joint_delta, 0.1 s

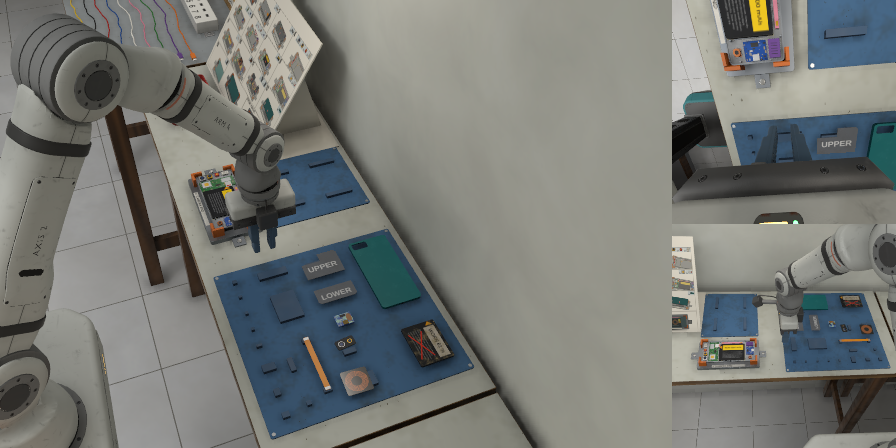R joints -30 28 113 0 39 -63, 479 239 55, -1 0 -100, 100 4 -1, 18. Torso joints 440. Camera 291 -598 965, 26 66 -71, 94 -35 2

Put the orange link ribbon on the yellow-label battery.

R558479538495485446500
